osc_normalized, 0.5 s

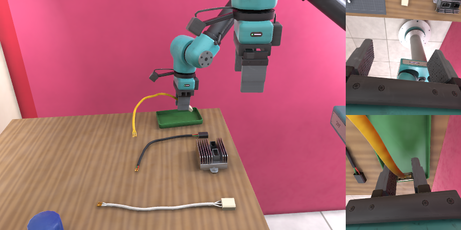R 698 -129 60, 8 4 -100, 24 -97 -2, 29. L 550 291 328, 0 0 -100, 0 -100 0, 94. Camera 640 866 548, 8 -88 -47, -100 -7 -3

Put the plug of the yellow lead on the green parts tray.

[0.000, -0.006, -0.018, -0.033, 0.013, 0.001, 1.00, 0.000, 0.000, 0.000, 0.000, 0.000, 0.000, -1.00]
